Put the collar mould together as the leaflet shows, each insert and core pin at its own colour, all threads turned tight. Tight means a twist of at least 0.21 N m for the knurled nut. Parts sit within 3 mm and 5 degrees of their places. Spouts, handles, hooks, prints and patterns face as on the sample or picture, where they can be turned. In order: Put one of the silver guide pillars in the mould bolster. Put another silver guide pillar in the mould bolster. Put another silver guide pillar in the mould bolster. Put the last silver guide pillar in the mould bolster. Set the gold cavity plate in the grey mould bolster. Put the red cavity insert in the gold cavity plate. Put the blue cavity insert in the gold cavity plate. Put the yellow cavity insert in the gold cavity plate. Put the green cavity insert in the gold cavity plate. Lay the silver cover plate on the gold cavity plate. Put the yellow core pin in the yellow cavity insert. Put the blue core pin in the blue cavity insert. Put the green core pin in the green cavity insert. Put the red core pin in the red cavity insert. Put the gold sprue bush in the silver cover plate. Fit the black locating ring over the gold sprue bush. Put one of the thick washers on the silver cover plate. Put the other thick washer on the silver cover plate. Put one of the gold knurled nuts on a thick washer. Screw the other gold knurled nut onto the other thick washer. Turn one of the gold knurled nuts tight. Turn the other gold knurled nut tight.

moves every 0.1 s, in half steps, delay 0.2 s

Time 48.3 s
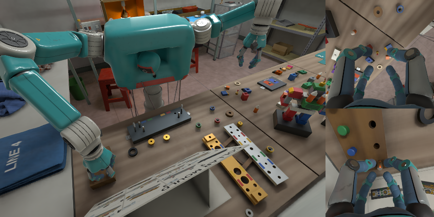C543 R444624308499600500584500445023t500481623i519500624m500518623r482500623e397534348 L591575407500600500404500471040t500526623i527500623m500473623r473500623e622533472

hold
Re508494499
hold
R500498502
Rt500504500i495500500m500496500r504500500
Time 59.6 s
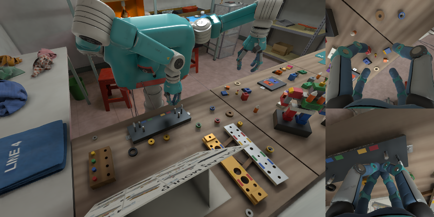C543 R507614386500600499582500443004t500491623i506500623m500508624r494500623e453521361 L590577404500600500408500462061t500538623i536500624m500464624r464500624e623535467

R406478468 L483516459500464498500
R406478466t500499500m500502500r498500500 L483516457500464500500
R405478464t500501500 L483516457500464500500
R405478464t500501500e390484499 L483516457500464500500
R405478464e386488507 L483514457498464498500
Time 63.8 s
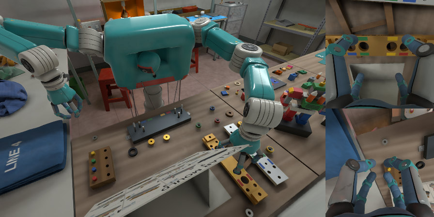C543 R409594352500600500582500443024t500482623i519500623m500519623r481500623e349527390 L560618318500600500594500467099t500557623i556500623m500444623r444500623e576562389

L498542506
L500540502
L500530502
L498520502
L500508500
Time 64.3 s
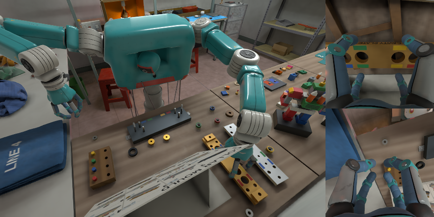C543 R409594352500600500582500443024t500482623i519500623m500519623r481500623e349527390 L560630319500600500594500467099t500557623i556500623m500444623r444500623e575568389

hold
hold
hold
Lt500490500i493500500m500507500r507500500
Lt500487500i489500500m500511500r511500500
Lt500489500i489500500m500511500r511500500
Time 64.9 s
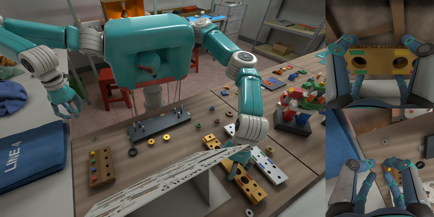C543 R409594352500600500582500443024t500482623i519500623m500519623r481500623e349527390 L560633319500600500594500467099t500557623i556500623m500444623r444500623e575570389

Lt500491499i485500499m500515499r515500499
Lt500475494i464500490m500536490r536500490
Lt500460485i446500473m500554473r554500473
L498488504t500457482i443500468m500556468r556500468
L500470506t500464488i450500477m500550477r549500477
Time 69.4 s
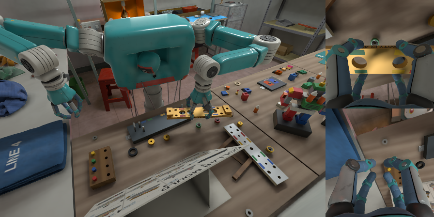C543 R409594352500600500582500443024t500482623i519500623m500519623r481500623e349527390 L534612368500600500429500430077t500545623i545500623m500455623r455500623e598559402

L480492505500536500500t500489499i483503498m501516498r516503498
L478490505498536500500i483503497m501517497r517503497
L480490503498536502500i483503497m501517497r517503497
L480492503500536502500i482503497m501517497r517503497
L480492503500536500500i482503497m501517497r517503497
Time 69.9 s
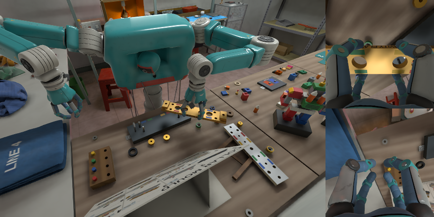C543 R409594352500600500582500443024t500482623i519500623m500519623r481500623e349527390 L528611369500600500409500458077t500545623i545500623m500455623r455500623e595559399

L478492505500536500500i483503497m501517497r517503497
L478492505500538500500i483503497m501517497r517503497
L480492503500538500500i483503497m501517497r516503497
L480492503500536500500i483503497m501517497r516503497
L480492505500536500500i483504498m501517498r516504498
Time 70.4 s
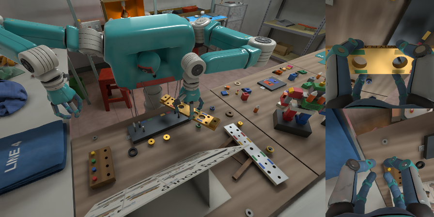C543 R409594352500600500582500443024t500482623i519500623m500519623r481500623e349527390 L523610369500600500400500493077t500545623i545500623m500455623r455500623e591558396

L480490503500536500500i483504498m501516498r516504498
L480490503500536500500i483504498m501516498r516504498
L480492505500536500500i482504497m501517497r517504497
L480492505500536500500t500488498i482504497m501517497r517504497
L480492503500536500500i482504497m501517497r517504497
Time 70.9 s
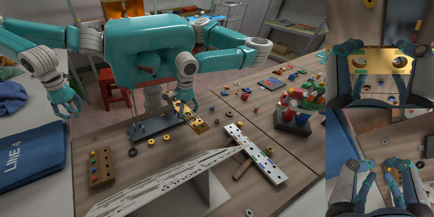C543 R409594352500600500582500443024t500482623i519500623m500519623r481500623e349527390 L517609370500600500404500528077t500545623i545500624m500455623r455500623e586558393

L480492503498536500500i482504497m501517498r517504498
L478492505498538502500t500489499i482504497m501517498r517504498
L478492505500538502500t500490499i483504497m501516498r516504498
L480492503500536500500i484504498m501515498r515504498
L480492503500536500500t500489499i483504498m501516498r516504498
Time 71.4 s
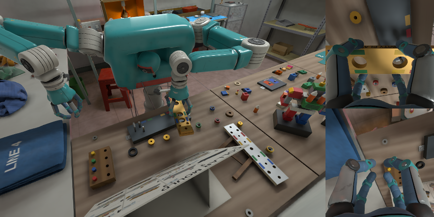C543 R409594352500600500582500443024t500482623i519500623m500519623r481500623e349527390 L512609371500600500420500560077t500545623i545500623m500455623r455500623e582558391

L480492503500536500500t500488498i482504497m501517497r517504497
L480492505500536500500i482504497m501517497r517504497
L480492505500536500500i481504497m501518497r518504497
L480492503500536500500t500489499i482504497m501517498r517504498
L478492503500536500500i483504497m501516498r516504498
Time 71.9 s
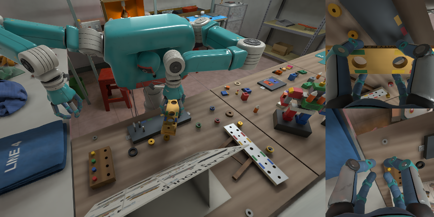C543 R409594352500600500582500443024t500482623i519500623m500519623r481500623e349527390 L506608372500600500446500584077t500545623i545500623m500455623r455500623e577557389

L478494505500536500500t500490499i484504497m501515498r515504498
L480494505500538500500t500489499i483504498m501515498r516504498
L480494505500538500500t500488498i482504497m501516497r517504497
L484492503498528500500i482504497m501517497r517504497
Li482504497m501517497r517504497
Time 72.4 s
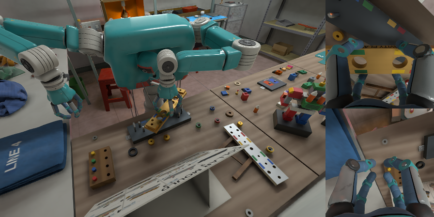C543 R409594352500600500582500443024t500482623i519500623m500519623r481500623e349527390 L501608372501600500479500598077t500545623i545500623m500455623r455500623e572557387

L498494502500502502500t500489499i483504497m501516498r516504498
Lt500490499i483504497m501515498r515504498
Li484504498m501514498r515504498
L496494502500508500500t500489499i484504498m501515498r515504498
L486494503500524500500t500488499i483504497m501516498r516504498
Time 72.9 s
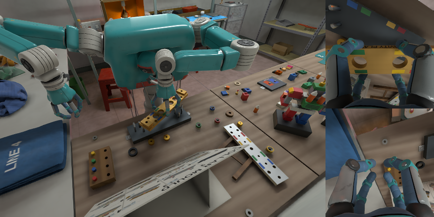C543 R409594352500600500582500443024t500482623i519500623m500519623r481500623e349527390 L499608372500600500488500599077t500545623i545500623m500455623r455500623e570557386

L480494503500534500500i482504497m501516498r517504498
L478496505500536500500t500488498i482504497m501516497r517504497
L480498505500536500500i482504497m501516498r517504497
L480498503498536500500i482504497m501516498r517504497
L482502503498530500500t500489499i482504497m501516498r516504497
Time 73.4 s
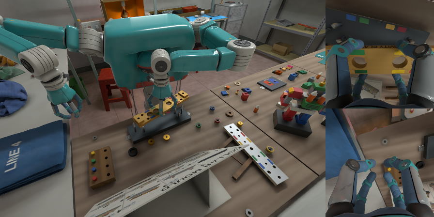C543 R409594352500600500582500443024t500482623i519500623m500519623r481500623e349527390 L495608373500600500511500599077t500545623i545500623m500455623r455500624e567557385

L486510503500516500500t500490499i483504498m501515498r516504498
L492510505i484504497m501514498r515504498
L496504502t500488499i483504497m501515498r516504498
Lt500487498i482505497m501516498r517505497
Li482505497m501517498r517505497
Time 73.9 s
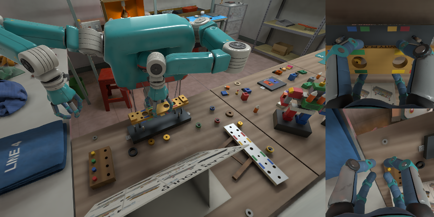C543 R409594352500600500582500443024t500482623i519500623m500519623r481500623e349527390 L492610373500600500531500595077t500545623i545500623m500455623r455500623e563558385

Lt500488498i482505497m501516498r517505497
L500498502t500490499i483505498m501515498r516505498
L498504502i483505498m501515498r515505498
L496508502i484505497m501514498r515505498
L496508500498502500500t500488498i482505497m501515498r516505497
L498510500t500487498i481505496m501517497r518505497
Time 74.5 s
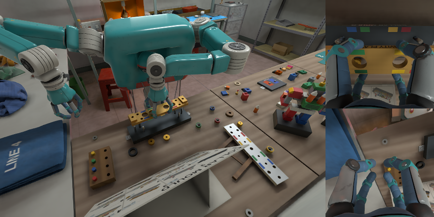C543 R409594352500600500582500443024t500482623i519500623m500519623r481500623e349527390 L491612373500600500531500595077t500545623i545500623m500455623r455500623e563559385

L500512502i481505496m501517497r518505497
L500510502t500489499i482505497m501516498r517505497
L498508502t500490499i483505498m501515498r516505498
L498504502i484505498m501514498r515505498
Lt500489499i484505498m501514499r515505498
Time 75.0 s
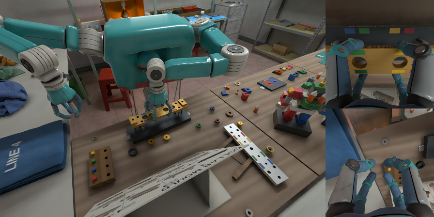C543 R409594352500600500582500443024t500482623i519500623m500519623r481500623e349527390 L491616373500600499532500595077t500545623i545500623m500455623r455500623e562561385

Lt500487498i482505497m501516498r517505497
Li481505497m501517498r517505497
Li481505496m501517497r518505497
L500498502t500489498i481505496m501516497r517505497
L500504502i483505497m501515497r516505497
L500508502t500490499i484505498m501514498r515505498
L500510502i484505498m501513498r514505498
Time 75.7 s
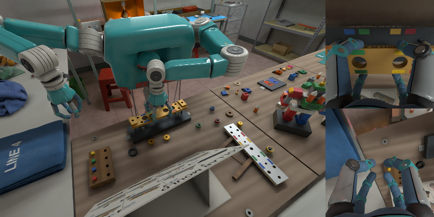C543 R409594352500600500582500443024t500482623i519500623m500519623r481500623e349527390 L491617373500600499532501595077t500545623i545500623m500455624r455500623e562562385

L500510502t500491499i485505498m501512499r514505498
L500510502t500488499i484505498m501513499r514505498
L500510502500498502500i483505497m501515498r516505497
L498508502t500487498i482505497m501516498r517505497
L500504502500500500500i482505497m501516498r517505497
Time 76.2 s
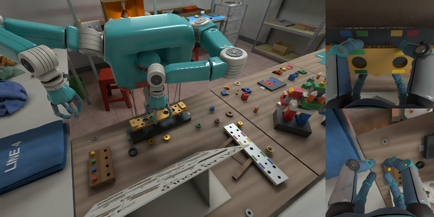C543 R409594352500600500582500443024t500482623i519500623m500519623r481500623e349527390 L491622373500600499532501595077t500545623i545500623m500455623r455500623e562564385

Lt500490499i483505497m501514498r516505498
Lt500491499i485505498m501513498r514505498
Lt500492499i486505498m501511499r513505499
Li487505498m501511499r512505499
L500498502t500491499i486505498m501511499r512505499
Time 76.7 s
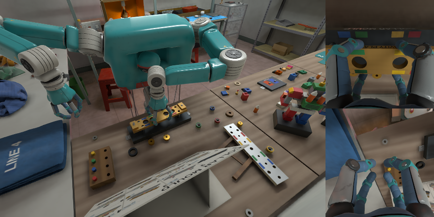C543 R409594352500600500582500443024t500482623i519500623m500519623r481500623e349527390 L491623373500600500531500595077t500545623i545500623m500455623r455500623e562565385

L500500502498500504500t500489499i484505498m501513499r514505499
L500502502496500506500t500488499i483505497m501514498r515505498
L500504500496500506500i484505497m501514498r515505498
Lt500490499i484505498m501514498r515505498
L498494500498500504500t500491499i485505498m501513498r514505498
Lt500490499i485505498m501513498r515505498
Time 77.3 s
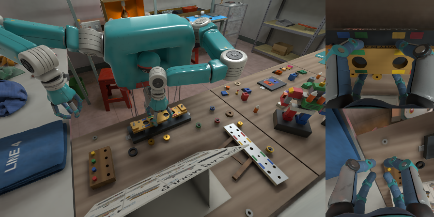C543 R409594352500600500582500443024t500482623i519500623m500519623r481500623e349527390 L491625373498600499531502595077t500545623i545500623m500454624r455500623e563566385

Lt500488498i484505497m501514498r515505498
Li483505497m501515498r516505498
L498498500i483505497m501515498r516505498
L498504500500502500500t500490499i484505498m501514498r516505498
L498508500t500491499i485505498m501513498r515505498
L498510500i485505498m501513498r514505498
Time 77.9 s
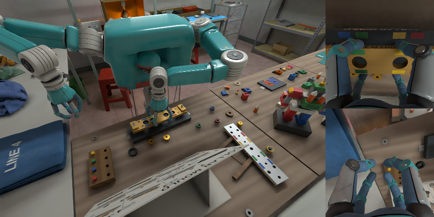C543 R409594352500600500582500443024t500482623i519500623m500519623r481500623e349527390 L491625373496600498531503595077t500545623i545500623m500455624r455500623e564567386

L498510500t500488498i485505497m501513498r515505498
L498512500i483505497m501515498r516505498
L498512500t500487498i483505497m501515498r516505498
L498508500t500490499i484505498m501514498r516505498
L498504500t500491499i485505498m501513498r514505498
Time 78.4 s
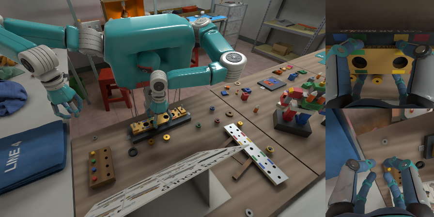C543 R409594352500600500582500443024t500482623i519500623m500519623r481500623e349527390 L491629373497600498532503595077t500545623i545500623m500455623r455500623e564569386

Li486505498m501512498r513505498
Li486505498m501511499r513505499
Lt500490499i486505498m501512499r513505499
Li486505498m501512499r513505499
L498502500t500495500i493503500m501506500r507503500
Lt500501500i500500501m500501500r501500500
Lt500501500i501500500m500499500r499500500
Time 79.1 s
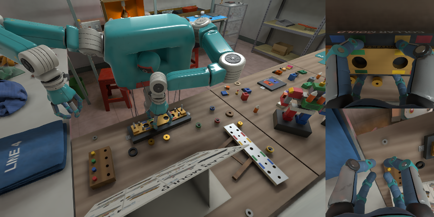C543 R409594352500600500582500443024t500482623i519500623m500519623r481500623e349527390 L491631373497600498532503595078t500545623i545500623m500454623r455500623e563570386

Lt500502500i502500500m500497500r497500500
Lt500503500i503500499m500496500r496500500
Lt500507500i507500500m500493500r492500501
Lt500507500i507500500r492500501
Li505500500m500497500r491500501
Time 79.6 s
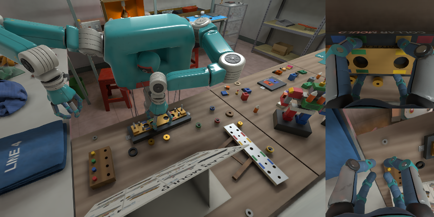C543 R409594352500600500582500443024t500482623i519500623m500519623r481500623e349527390 L490631373497600498532503595084t500548623i548500623m500451623r452500622e563570386

Lt500501500i501500500
L504504502t500499500r492500500
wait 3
L502484502t500495500i497500500m500503500r502500501
L506462502502496500500t500488500i489500500m500511500r512500501
L516442501500484500500i489500500r512500500
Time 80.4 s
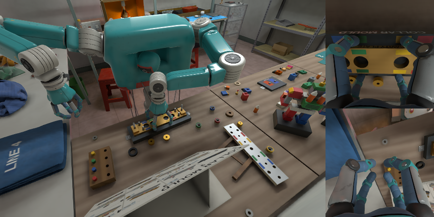C543 R409594352500600500582500443024t500482623i519500623m500519623r481500623e349527390 L490631373497600498532503595094t500554623i554500624m500446624r445500623e563570386

L530436502500472498500t500492500i489500500m500511500r510500500
L550446503502466498500t500496500i488500500m500512500r511500500
L566460502502464500500i488500500m500512500r512500500
L576474503500464500500t500490500i487500500m500513500r512500500
L578482503502464498500t500488500i494500500m500506500r511500500
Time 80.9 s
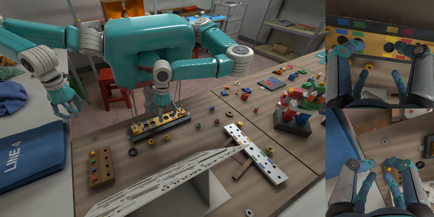C543 R409594352500600500582500443024t500482623i519500623m500519623r481500623e349527390 L497617373498600498514502599069t500541623i541500624m500459624r457500624e570562387

L578490503502466498500t500489500i495500500m500506500r506500500
L580494503500466500500r505500500
L580498503500464500500t500496499i492500498m500508498r508500498
L580498503502464498500t500499500i499500500m500501500r502500500
L578498503502466498500m500499500
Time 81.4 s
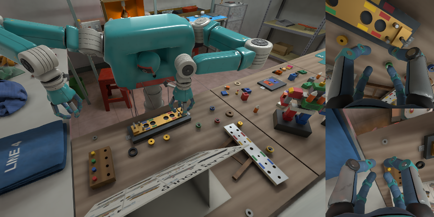C543 R409594352500600500582500443024t500482623i519500623m500519623r481500623e349527390 L519613374499600498480502598044t500529623i529500624m500471624r471500624e589559395

L578498503502466500500r498500500
L580500503502464500500i501500500
L580504503500464498500
L578512503500466498500
L574520503502466500500
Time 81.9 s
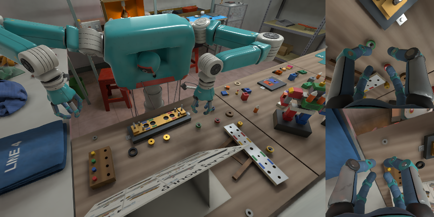C543 R409594352500600500582500443024t500482623i519500623m500519623r481500623e349527390 L542614374499600499448500586042t500528623i528500623m500472623r473500623e606558409

L566532502502466500500
L554544503500468500500
L534544502500478500500
L514536501500488498500
L500520500
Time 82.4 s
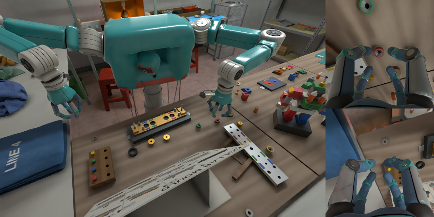C543 R409594352500600500582500443024t500482623i519500623m500519623r481500623e349527390 L561621375500600500424500565042t500528623i528500623m500472623r473500623e615561422

L498504500500500500500
hold
hold
L500514502498500500500
L500528502
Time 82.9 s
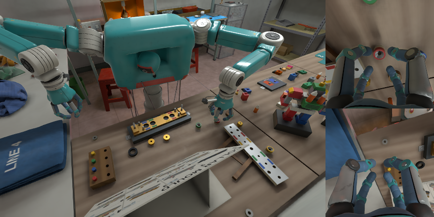C543 R409594352500600500582500443024t500482623i519500623m500519623r481500623e349527390 L563627375500600500420500561042t500528623i528500623m500472623r473500623e615563423

L500528502
L500520500
L498510500
hold
hold
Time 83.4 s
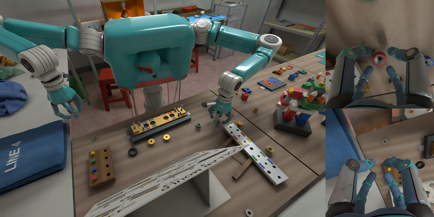C543 R409594352500600500582500443024t500482623i519500623m500519623r481500623e349527390 L563633375500600500420500561042t500528623i528500623m500472623r473500623e615566423

hold
Lt500491500i491500500m500509500r508500500
L500498502t500487500i488500500m500512500r512500500
Li488500500m500512500r512500500
Lt500495498i492500497m500508497r508500497
Lt500490495i485500492m500516492r514500493
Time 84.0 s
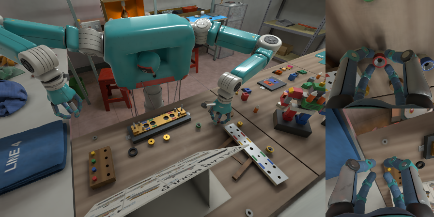C543 R409594352500600500582500443024t500482623i519500623m500519623r481500623e349527390 L563633375500600499420500561025t500519624i520500624m500480624r480500623e615567423

Lt500484491i477500486m500523486r522500487
L500486500t500484491m500523486r522500487
L498466500498502500500
L490444503500506500500m500522487
L480422503500508500500r521500488
